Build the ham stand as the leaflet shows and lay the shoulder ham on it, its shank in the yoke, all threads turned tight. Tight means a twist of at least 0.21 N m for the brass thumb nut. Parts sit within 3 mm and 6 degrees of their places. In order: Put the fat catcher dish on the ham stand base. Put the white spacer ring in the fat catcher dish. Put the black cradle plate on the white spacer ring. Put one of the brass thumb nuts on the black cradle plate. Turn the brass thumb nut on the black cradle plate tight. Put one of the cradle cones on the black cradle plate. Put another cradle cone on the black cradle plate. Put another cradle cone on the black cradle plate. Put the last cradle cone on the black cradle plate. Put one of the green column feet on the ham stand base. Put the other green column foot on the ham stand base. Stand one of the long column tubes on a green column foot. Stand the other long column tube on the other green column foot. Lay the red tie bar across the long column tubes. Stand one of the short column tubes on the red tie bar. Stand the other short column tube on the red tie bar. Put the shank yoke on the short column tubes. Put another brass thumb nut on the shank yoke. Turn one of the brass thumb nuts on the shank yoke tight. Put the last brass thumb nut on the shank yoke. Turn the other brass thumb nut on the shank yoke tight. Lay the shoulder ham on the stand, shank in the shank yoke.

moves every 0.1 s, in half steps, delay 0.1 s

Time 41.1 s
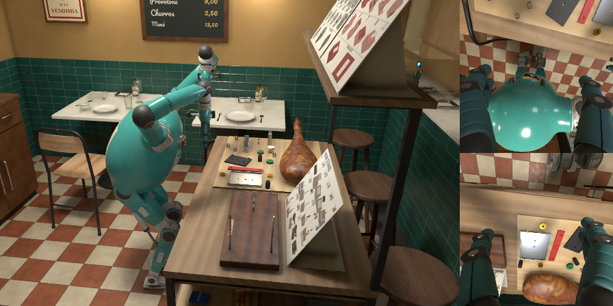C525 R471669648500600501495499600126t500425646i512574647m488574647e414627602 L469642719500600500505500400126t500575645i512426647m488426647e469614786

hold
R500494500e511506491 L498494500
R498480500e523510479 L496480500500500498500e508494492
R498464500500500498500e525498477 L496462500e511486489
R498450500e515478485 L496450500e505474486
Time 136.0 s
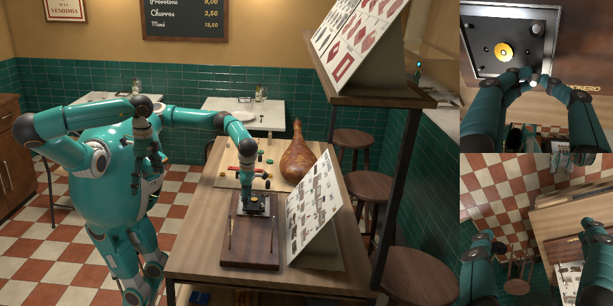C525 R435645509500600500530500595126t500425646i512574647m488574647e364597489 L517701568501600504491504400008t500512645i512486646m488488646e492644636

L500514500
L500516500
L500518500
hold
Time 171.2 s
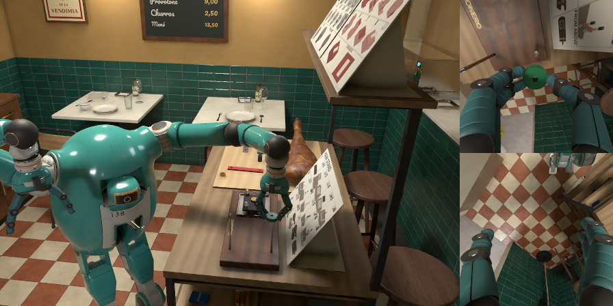C525 R377645455500600500572500569126t500425646i512574647m488574647e305597472 L535671502500600500594500465029t500523645i512476647m488477646e506629567

hold
L507502514
L512504529
L514504535
L512504531
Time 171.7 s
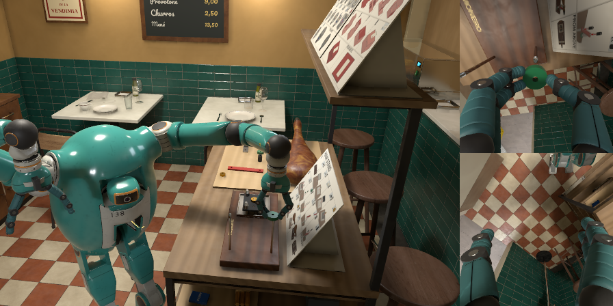C525 R377646455500600500572500569126t500425646i512574647m488574647e305597472 L537672506500600500594500465029t500523645i512476647m488477646e508630572

L507506518500500502500
L502508504
L500512500
L500516500
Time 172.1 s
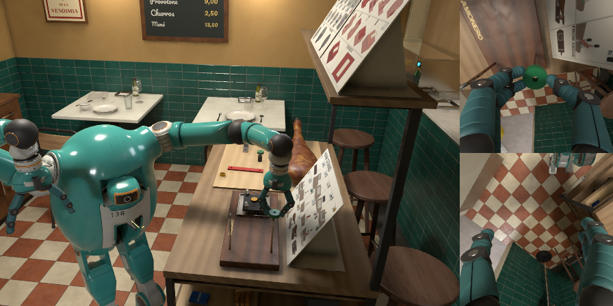C525 R377645455500600500572500569126t500425646i512574647m488574647e305597472 L538673509500600500594500465029t500523645i512476647m488477646e509631575

L500528500
L500542500
L500548500
L500542500
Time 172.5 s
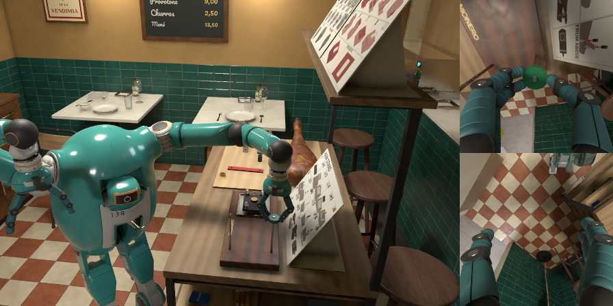C525 R377645455500600500572500569126t500425646i512574647m488574647e305597472 L538681509499600500594501465029t500523645i512476647m488477646e510635576

L500526500
hold
hold
hold
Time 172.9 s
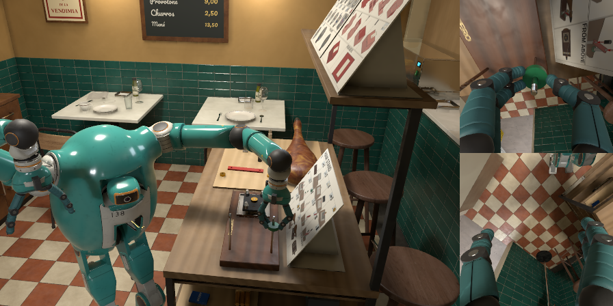C525 R377645455500600500572500569126t500425646i512574647m488574647e305597472 L538685509500600500594500465029t500523645i512476647m488477646e510636576

hold
Lt500492498m500496500
Lm500495501
Lm500494501
Li500509498m500494501
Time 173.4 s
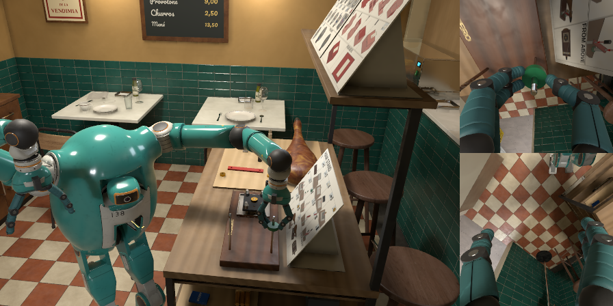C525 R377645455500600500572500569126t500425646i512574647m488574647e305597472 L538685509500600500594501465030t500522645i512475647m488473647e510636576

Li500510497
Lt500494498m500496500
Lm500496499
hold
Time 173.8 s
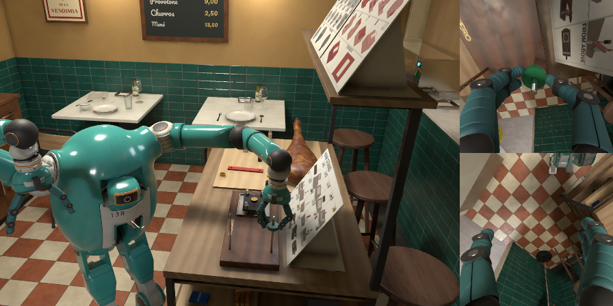C525 R377645455500600500572500569126t500425646i512574647m488574647e305597472 L538685509500600500594501465033t500522645i512475647m488468647e510636576

hold
hold
L502508502488500507500
L502514504475500517500
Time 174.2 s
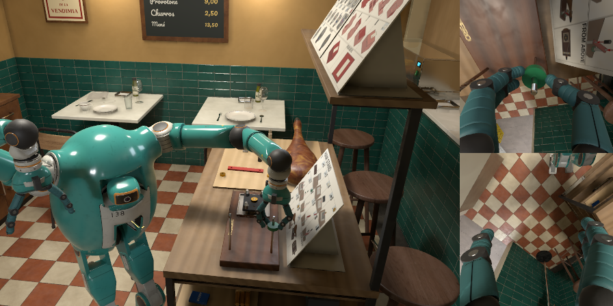C525 R377645455500600500572500569126t500425646i512574647m488574647e305597472 L538686509498600497594501465034t500522645i512475647m488466647e511637578

L504520506469500522500
L504518504469498522500
L504520504469500522500
L504522504471500520500
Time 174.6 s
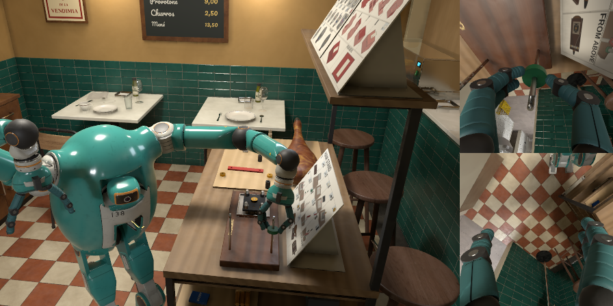C525 R377645455500600500572500569126t500425646i512574647m488574647e305597472 L538690509482595475593508464034t500522645i512476647m488466647e513643588

L502534502479500515500
L500548502490500507500
L500560500
L500562500
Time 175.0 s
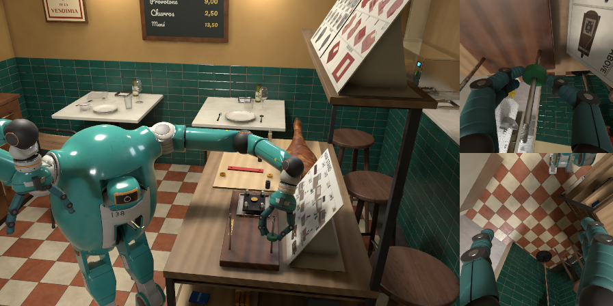C525 R377645455500600500572500569126t500425646i512574647m488574647e305597472 L538699509476591466592511463034t500522645i512476647m488466647e514650592

L500554500
L500542500
L500532500
L500524500
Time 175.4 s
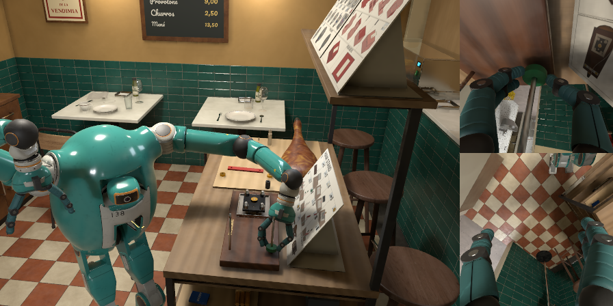C525 R377645455500600500572500569126t500425646i512574647m488574647e305597472 L539709509476591466592511463034t500522645i512476647m488466647e513654592

L500514500
hold
hold
Lt500497499i500505499m500497500
Lt500499500i500501500m500501500
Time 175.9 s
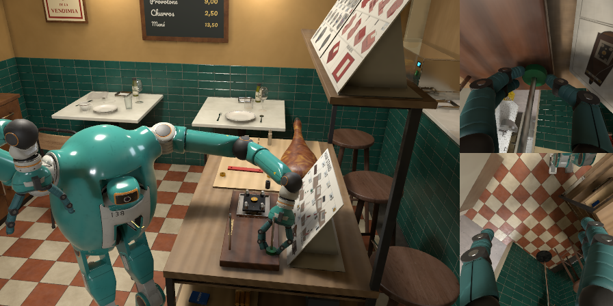C525 R377645455500600500572500569126t500425646i512574647m488574647e305597472 L539711509476591466592511463034t500522645i512475647m488466647e513655592

Lt500502500i500499500m500499500
Lt500503500i500498500m500498500
Lt500505500i500497500m500496500
Lt500511500i500494499m500495500
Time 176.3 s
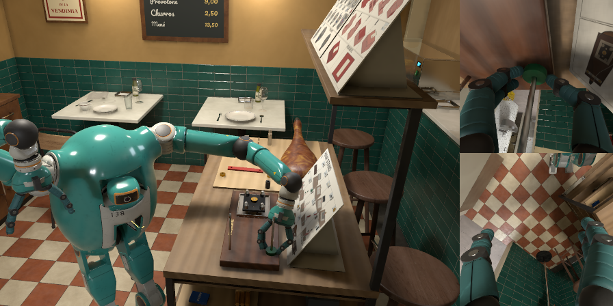C525 R377646455500600500572500569126t500425646i512574647m488574647e305597472 L538711509476591466592511463038t500523645i512472647m488464647e513655592

Lt500512501i500495500m500499500
Li500497500m500502500
L502488504t500503500m500505500
L507468510t500499500m500506500
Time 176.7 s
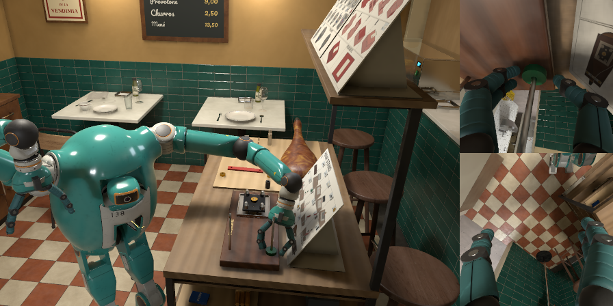C525 R377645455500600500572500569126t500425646i512574647m488574647e305597472 L539710510476591466592511463052t500535646i512468647m488464647e513655592

L515442521
L520424529
L524410533
L526406535500500500500
